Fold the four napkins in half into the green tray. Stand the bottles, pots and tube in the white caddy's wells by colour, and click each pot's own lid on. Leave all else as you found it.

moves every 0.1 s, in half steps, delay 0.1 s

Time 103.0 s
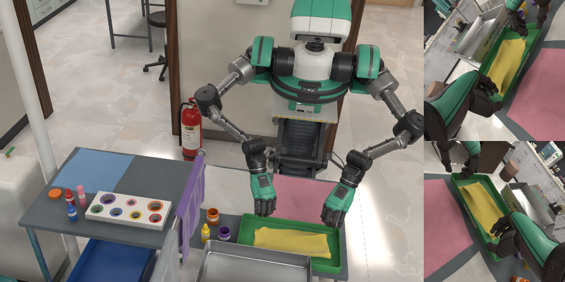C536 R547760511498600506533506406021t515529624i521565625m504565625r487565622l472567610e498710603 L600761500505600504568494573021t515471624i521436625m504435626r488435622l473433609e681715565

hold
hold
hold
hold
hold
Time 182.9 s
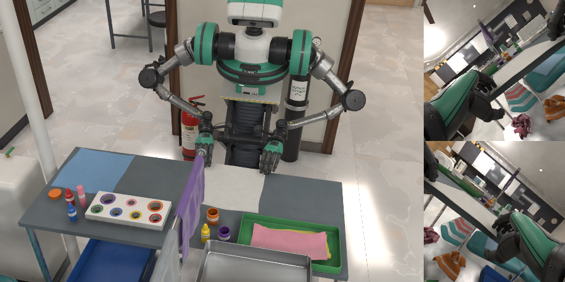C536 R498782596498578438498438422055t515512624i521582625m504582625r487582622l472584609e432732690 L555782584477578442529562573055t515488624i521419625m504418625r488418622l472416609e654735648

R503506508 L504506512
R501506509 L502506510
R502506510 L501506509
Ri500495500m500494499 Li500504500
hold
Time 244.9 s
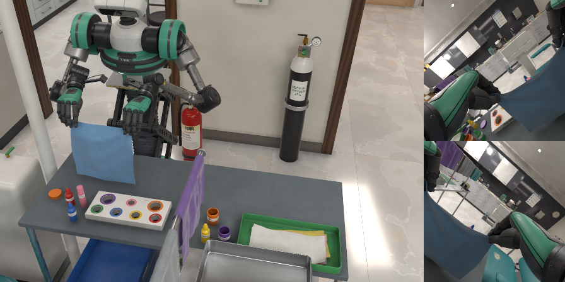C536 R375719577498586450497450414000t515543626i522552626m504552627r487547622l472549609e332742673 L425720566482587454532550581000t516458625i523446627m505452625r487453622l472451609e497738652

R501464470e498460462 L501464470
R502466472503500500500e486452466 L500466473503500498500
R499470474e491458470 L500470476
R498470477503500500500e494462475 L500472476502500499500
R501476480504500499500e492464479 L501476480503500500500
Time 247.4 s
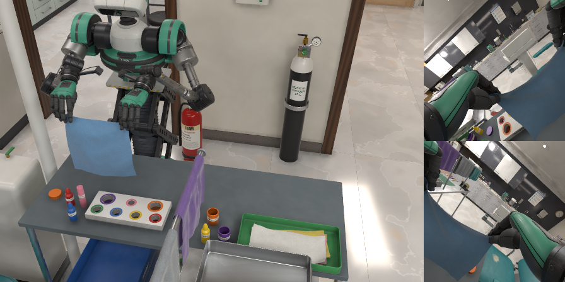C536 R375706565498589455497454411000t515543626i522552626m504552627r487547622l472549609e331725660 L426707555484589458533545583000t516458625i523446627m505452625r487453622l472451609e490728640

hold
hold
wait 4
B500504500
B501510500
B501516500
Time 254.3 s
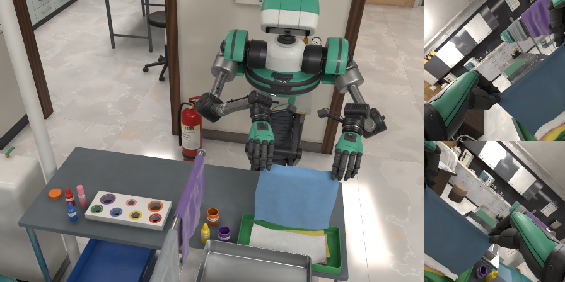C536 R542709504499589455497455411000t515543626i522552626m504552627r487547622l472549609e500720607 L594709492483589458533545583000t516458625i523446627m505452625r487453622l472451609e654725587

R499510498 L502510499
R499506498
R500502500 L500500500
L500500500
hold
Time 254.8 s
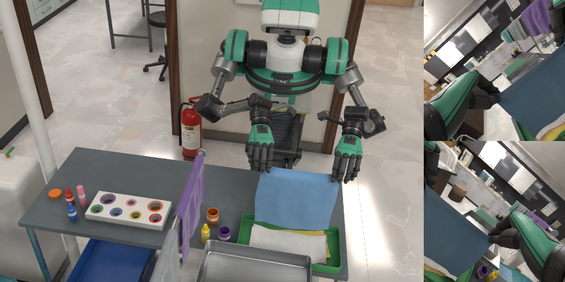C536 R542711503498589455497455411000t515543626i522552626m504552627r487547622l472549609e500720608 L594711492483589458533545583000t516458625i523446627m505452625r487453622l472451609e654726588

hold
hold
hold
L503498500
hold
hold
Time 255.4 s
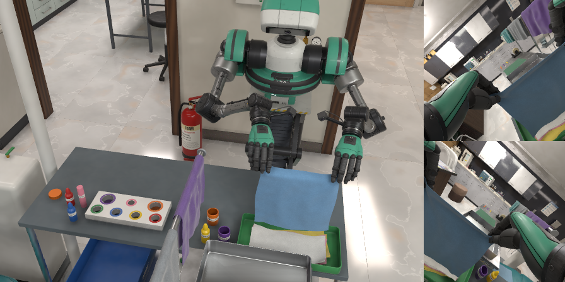C536 R542711503498589455497454411000t515543626i522552626m504552627r487547622l472549609e500721608 L594711492483589458533545583000t516458625i523446627m505452625r487453622l472451609e654726588

hold
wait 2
R499506506 L499506506
R499512508 L500514510497500500500
R497518510498500501500 L500518510
R497518507 L500518507
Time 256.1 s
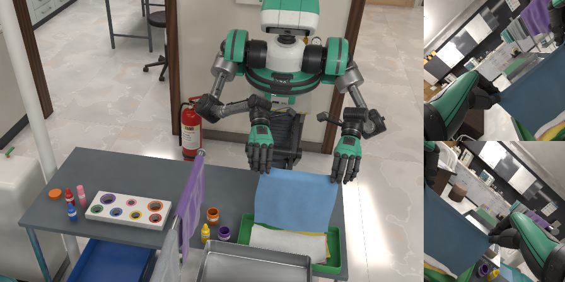C536 R542713504498589454497454411000t515543626i522552626m504552627r487547622l472549609e500722609 L594713493483589457533546582000t516458625i523446627m505452625r487453622l472451609e654727589

R498522501497498500500 L500520503498500501500
R497522495497500500500 L498522497496500501500
R495522486497500500500 L496524488496500501500
R495522479496500501500 L496524481497500502500
R496522476 L496524476497500502500
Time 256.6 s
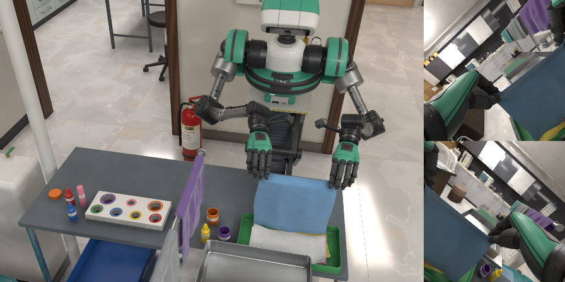C536 R541719503499588452497452412000t515543626i522552626m504552627r487547622l472549609e499725611 L593719492482587455533548581000t516458625i523446627m505452625r487453622l472451609e655731591

R494524477496500501500 L496526476496500501500
R494524477 L496526476496500501500
R494526475497500500500 L494526475
R493526473496500501500 L495526472497500502500
R493528473496500501500 L495526472
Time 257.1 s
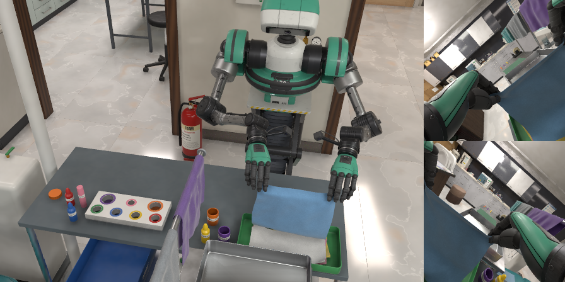C536 R540726496498586450498450414000t515543626i522552626m504552627r487547622l472549609e501726611 L592726485481586453532551580000t516458625i523447627m505452625r487453622l472451609e652732591

R493528473 L496528473496498501500
R493528473497500500500 L496526473496498501500
R494526475496500501500 L495528472496500501500
R494526475496500501500 L493526473
R493526473 L494526475497500502500
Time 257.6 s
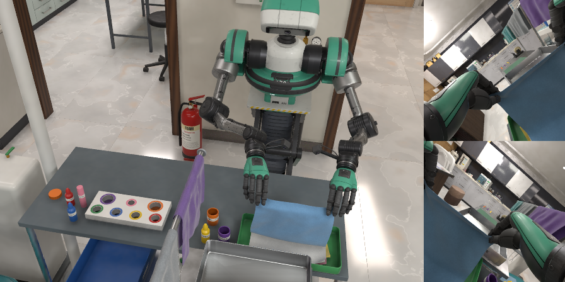C536 R539732489498585447498447415000t515543626i522552626m504552627r487547622l472549609e504726610 L591733478481585450531553578000t516458625i523447627m505452625r487453622l472451609e648732590

R493526473497500500500 L494526475
R493524476496502501500 L494526475
R494524477 L496524476496500501500
R494522477497500500500 L497522478
R494520477 L495522479
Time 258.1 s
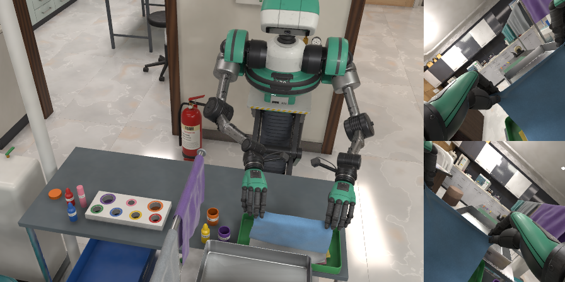C536 R537739482498584445498445416000t515543626i522552626m504552627r487547622l472549609e508725608 L589740471480583448531556577000t516458625i523447627m505452625r487453622l472451609e644731588

R495518479497500500500 L496520481498500501500
R495518482 L497518482
R496518483497500500500 L497516482
R495514486 L497514485497500500500
R496512488 L498514487
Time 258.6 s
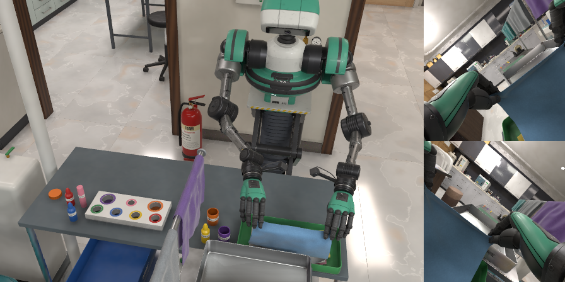C536 R536745476498582443498443418000t515543626i522552626m504552627r487547622l472549609e512722605 L588746465479582447531557576000t516458625i523447627m505452625r487453622l472451609e640729586

R498510490 L499510488
L500506493
hold
hold
hold
L501498502
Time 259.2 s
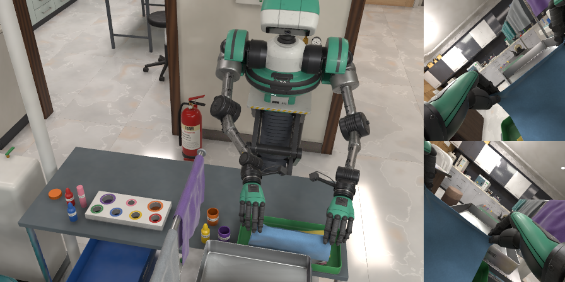C536 R535747475498582443498443418000t515543626i522552626m504552627r487547622l472549609e515720604 L587748463479582447531557576000t516458625i523447627m505452625r487453622l472451609e638727585

hold
R500500503 L502500503
R500502507 L503502508501500502500
R501504512 L504502512503500500500
R503504515503502500500 L503502515
R503502518 L503504515503500498500
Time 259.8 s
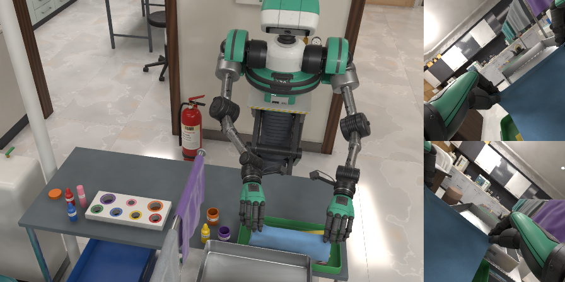C536 R536748476498582443498443418000t515543626i522552626m504552627r487547622l472549609e514722605 L588748465479582447530557576000t516458625i523447627m505452625r487453622l472451609e639729586

R504504519503500500500 L504504517
R504506519e481514511 L504506519504500499500
R505508521504500499500 L505508521
R504510524 L506508523
R506508525503500500500 L506510523503500498500
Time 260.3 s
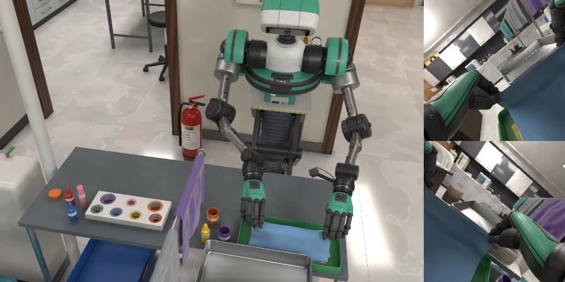C536 R537749481498584446497446416000t515543626i522552626m504552627r487547622l472549609e510726608 L589750470480584450531554578000t516458625i523447627m505452625r487453622l472451609e642732589

R506510525503500500500 L504512524
R504512524504500499500 L504512524504500499500
R504514524 L506516525
R504516524503500500500 L506516523502500499500
R506518525503500500500 L505518521503500498500
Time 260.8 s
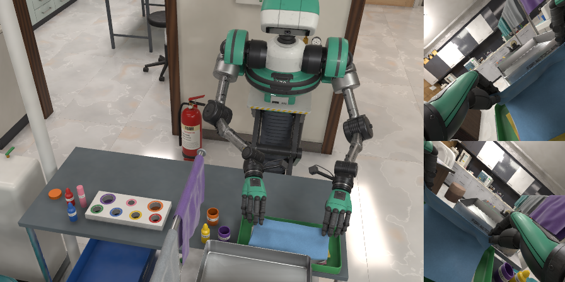C536 R538752487498585448497448415000t515543626i522552626m504552627r487547622l472549609e507731612 L590753476480585452531552580000t516458625i523447627m505452625r487453622l472451609e645736593

R504518524504500499500 L505518521
R503520522 L505520518502500499500
R504520519503498500500 L505522518503500498500
R504524517503500500500 L504520517
R503522515504500499500 L503522515504500499500
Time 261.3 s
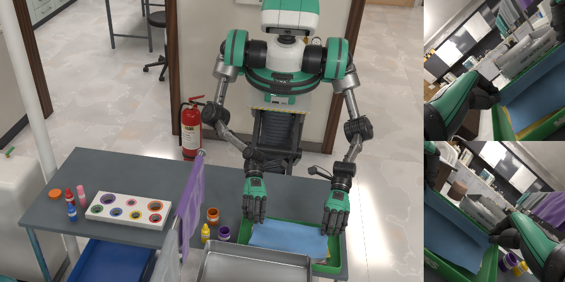C536 R539757493498587450497450413000t515543626i522552626m504552627r487547622l472549609e505735616 L591758481482587454532550581000t516458625i523447627m505452625r487453622l472451609e648740597

R502522513 L504522512
R502522513503500500500 L504522512
R501520512503500500500 L502522510503500498500
R501518509504500499500 L501518509
R500518507504500499500 L501518509504500499500
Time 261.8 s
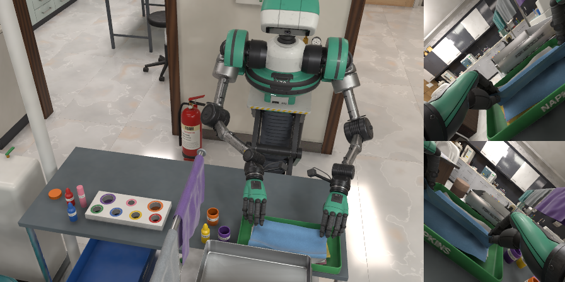C536 R540764497498588453497453412000t515543626i522552626m504552627r487547622l472549609e505738618 L592765485483588456532547582000t516458625i523446627m505452625r487453622l472451609e649742599

R502518506506500501500 L502516506504500499500
R501514504506500501500 L502514503505500497500
R500512503504500499500 L501512502505500497500
R500508503 L501508502
R501504502503500500500 L501504502
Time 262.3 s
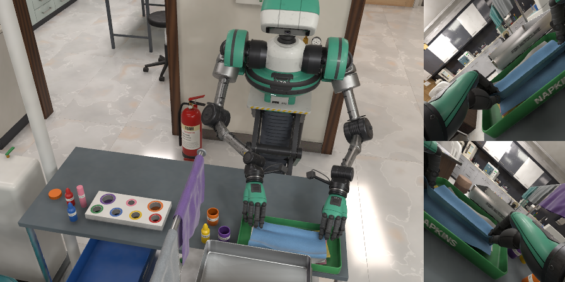C536 R541768498498590456497456410000t515543626i522552626m504552627r487547622l472549609e506739618 L592768486484590460533543584000t516458625i523446627m505452625r487453622l472451609e649743600

R500500500
hold
hold
R499496498t502520493i498487495m500493496r500501500l500501500 L500496497502502499500t500483493i497513495m500504498r500499500
R498494497t501512496i498491497m500495497r500502500l500502500 L499494496t500490496i497509497m499500499r500498500l500498500
R499494498502500499500t500499498i498504500m500502498r500508500l500506500 L500494497504502499500t499503499i498496500m499492500r500490500l499491500
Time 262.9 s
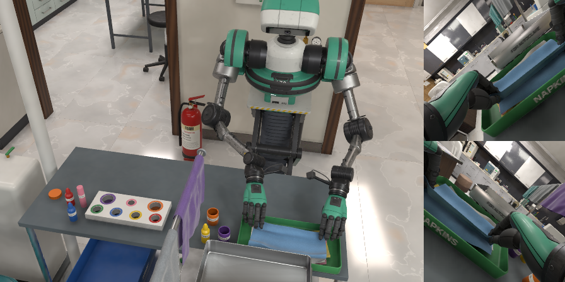C536 R541768498498591458497457410000t515543626i523552626m504552627r487547622l472549609e506738618 L592769486484591461534543584000t516458625i523446627m505452625r487453622l472451609e649742599

R500496500504500499500t500501499i498499499m500498499r500503500l500503500 L501494502504500499500t499501500i499502499m500495501r500495500l500495500
R501494502507500500500t501496498i499506500m500503499r500506500l500506500 L502492503506500498500t499506499i500493499m500490500r500492500l500494500
R502494503509500499500t501499499i500503499m500502500r500502500l500503500e493488490 L502494506508500497500t499502499i500494499m500498500r500499500l501498500
R502490506509500499500t501494498i500510497m501507500r500507500l500507500 L500490507509500496500t500506500i500491498m500494500r500494500l500493500
R503490508510500500500t500498499i500504498m500502500r500502500l500502500 L500490510509500496500t500503500i500498499m500498500r500497500l500496500
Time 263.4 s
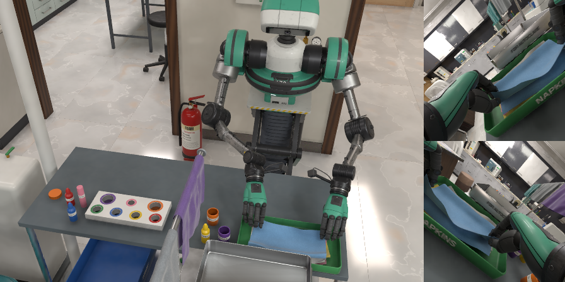C536 R541767498499592462497462408000t515539624i521554627m504554625r487554622l472556609e506737616 L593768487485593465535538586005t515463624i521443626m504443625r487443622l472443609e649741598

R503488508510500500500t500495500i500507500m500506500r500506500l500506500 L501486509509500496500t500507500i500495500m500493500r500492500l500492500
R503488508509500499500t500495501m500505500r500505500l500506500 L501488509508500497500t500503500i500498500m500497500r500496500l500496500
R501486509507500500500t500490501i500508501m500510500r500510500l500509500 L502484510508500497500t500507500i500493500m500492500r500492500l500492500
R501484509506500501500t500497500i500502500m500503500r500503500l500504500 L501482512t500503500i500498500m500497500r500497500l500497500
R501478509t500494500i500506500m500506500r500506500l500506500 L501478512t500507500i500494500m500493500r500494500l500494500e513492498
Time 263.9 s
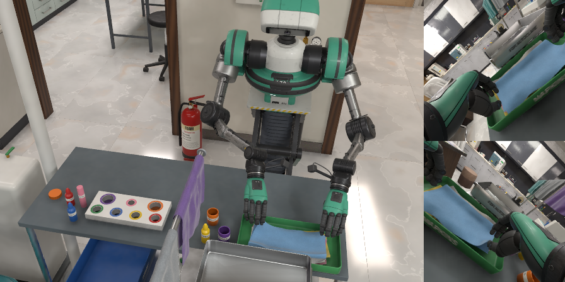C536 R541765500499595469496469405014t515532624i521562625m504561625r487562622l472564609e505735615 L593765489488595472535531588017t515469624i521437625m504437625r487436622l472434609e650739596

R502476510t500495500i500505500m500505500r500505500l500506500 L502476513
R501472512497500500500m500505500r500505500 L504470512497500500500
R502472510494500499500 L502470510494500502500m500499500
R502480506494500499500i500501500 L502480506
hold
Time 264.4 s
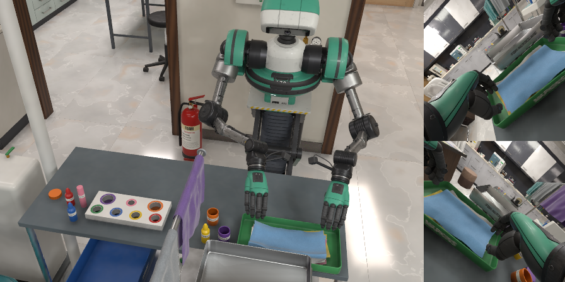C536 R542758503499595468497468405031t515524624i521570625m504570625r487571622l472573609e503734616 L594758492488595471536531588032t514477624i521430625m504429625r487429622l472427609e653738597

hold
hold
hold
R499500491498498501500r500499500l500499500 L495500493498502501500t501499500i500501500m500501500r500501500l500501500
R497500482496496501500t501505500i500498500m500499500r500497500l500497500 L491500484495504503500t501496500r500503500l500503500
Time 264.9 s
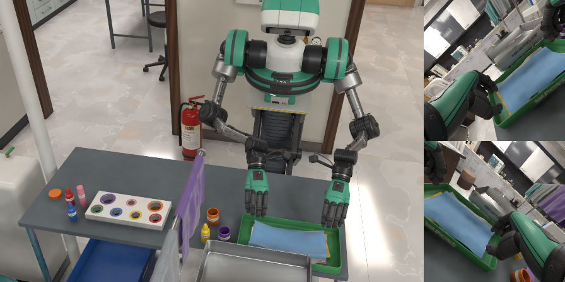C536 R542757503499594467497467406032t515524624i521570625m504570625r487571622l472573609e503735616 L594757492488595470535532588032t514477624i521430625m504429625r487429622l472427609e653738597

R496502473493494500500t500502500m500498500 L487502478492504503500t500498500m500502500l500502500
R495504469492494499500t500502500i500499500m500499500r500496500l500496500 L486506473492506503500t500499500i500499500m500501500r500504500l500503500
R495506469490494500500t500507498i500496499m500497499 L485508471491506504500t500494499i500503500m500502500
R494508467488494501500t500504500i500496500m500495500r500496500l500496500 L485510469489504505500t500497500m500504500r500504500l500504500
R494512467487496502500 L487512470488504504500t500497500m500505500
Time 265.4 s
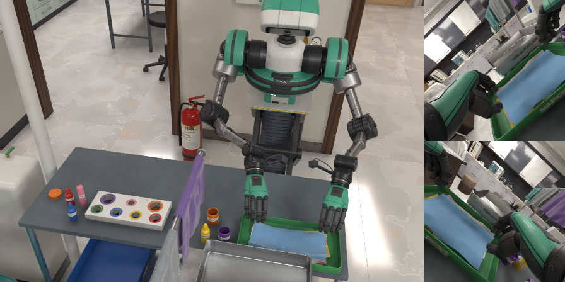C536 R541758496501592462501462408025t515528624i521568625m504568625r487566622l472568609e504733614 L590758486484592466538538584027t515473624i521431625m504431625r487434622l472431609e650737595

R494516467486496500500t500501501i500497501m500496501r500496500l501496500 L485514471486504505500t500498501i500503501m500505500r500504500l500505500
R495518469484498499500t500503500i500496500m500496500 L486518473486502508500i500503500m500505500
R493520473484500499500t500504500i500495500m500495500r500496500l500496500 L487522475486500508500t500497500i500505500m500505500r500504500l500504500
R494524477484500499500t500501500i500498500m500499500 L491524477486500508500t500496500i500505500
R495528482486500500500t500507498i500496499m500498499 L493526480487500506500i500504500
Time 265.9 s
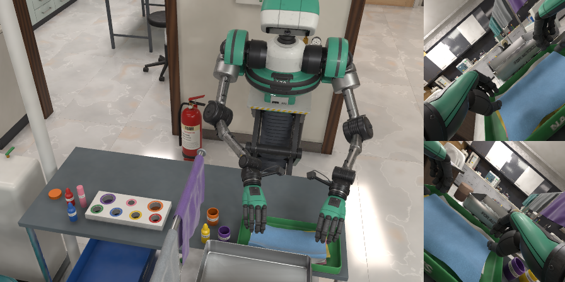C536 R539763487502587451503451413013t515533624i521561625m504561625r487561622l473563609e508732612 L587763478478587456538549578015t515469624i521437625m504439625r487439622l472437609e645737593

R495528486488500501500t499500500i500499500m500499500 L495526486489500505500t500497499i500501499
R499526491493500500500t500505498i500497499m500498499 L497526492492500503500t500491497i500504498m500503499
R499524496494500499500t501510497i500494498m500497499 L499526496t500498500i500501500m500501500
R502522499t500499500i501500500m501500500 L500520497498500501500t500494499i500503500m500501500
Rt500502500i500499500m500499500 L499510498498500501500t501490497i500505499m500502499
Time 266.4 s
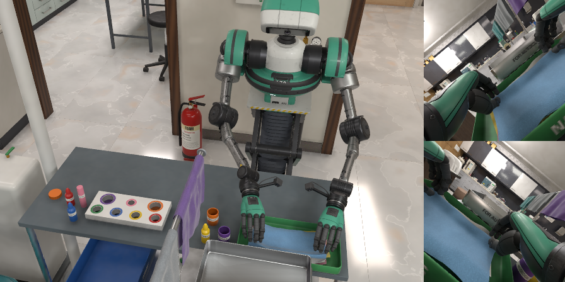C536 R539769484502583444504444418005t515538623i521558625m504559625r487559622l472561609e514733612 L585769474475582449536557574004t515461623i521442624m504443625r487441622l472439609e642737592

R500502500t501506498i500497499m500498499r500495500l500495500 L500504500t500504501i500499501m500499500
Rt501511496i499494498m500497499 Lt499508502
Rt499493502i500503501m500501501r500501500l501501500 L501500502m500498501
hold
Rt500492503l500503500
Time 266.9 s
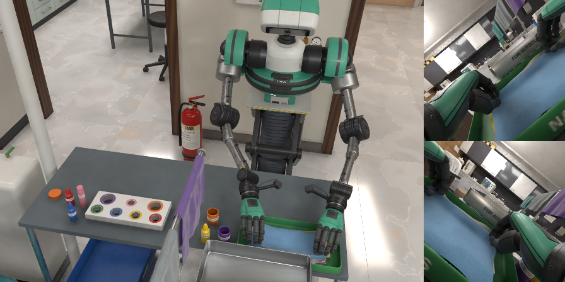C536 R539771484502582443504443418000t515543621i521555624m504556624r487555622l472558609e515734612 L585771474475582448536558574007t515464624i521442626m504442625r487441622l472439609e642737592

hold
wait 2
R500498500 L499500498
R499498498 L498500494
R499500496 L497500492
R499500496 L497498492
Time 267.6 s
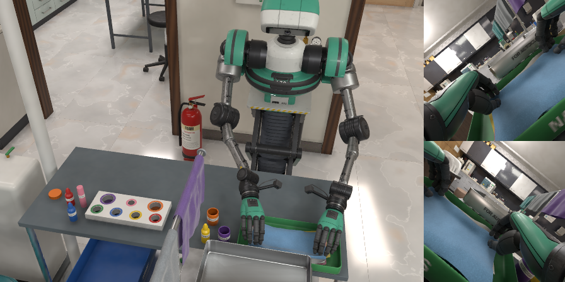C536 R539771484502582443504443418008t515535624i521558625m504558625r487559622l472561609e515733612 L585771474475582448536558574008t515465624i521441626m504442625r487441622l472439609e641736592

R499500496 L500498493
R498500497 L500498493
R499498496 L500498493
R499498496 L497498492
R499498496 L497500492
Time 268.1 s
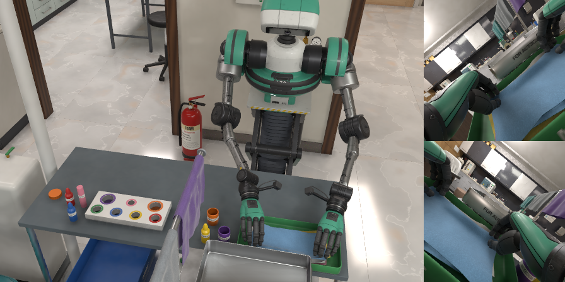C536 R538771482502582443504443418008t515535624i521558625m504558625r487559622l472561609e516732611 L585771471475582448536558574008t515465624i521441626m504442625r487441622l472439609e640734590

R499500496 L500500493
R499500496 L498498494
R499498496 L500500493
R498498497 L497500492
R498500497 L498498494
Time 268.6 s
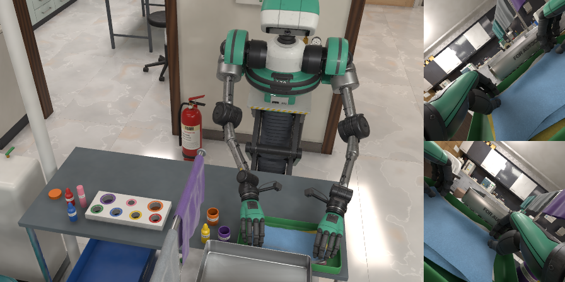C536 R538771481502582443504443418008t515535624i521558625m504558625r487559622l472561609e517730609 L584771469475582448536558574008t515465624i521441626m504442625r487441622l472439609e639732588

L498498497
hold
hold
hold
hold
R500484500 L498488501
